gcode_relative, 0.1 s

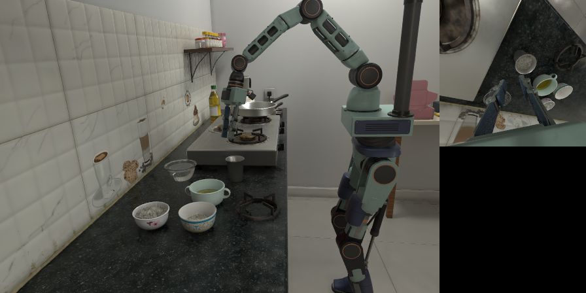R 584 240 184, 16 29 -94, -72 69 9, 35. Base. Camera 334 1425 501, 23 -93 -29, -97 -22 -6

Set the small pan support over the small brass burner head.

G91 G1 X-3.4 Y23.0 Z-0.1 A-0.4 B0.4 C0.0 S35.0
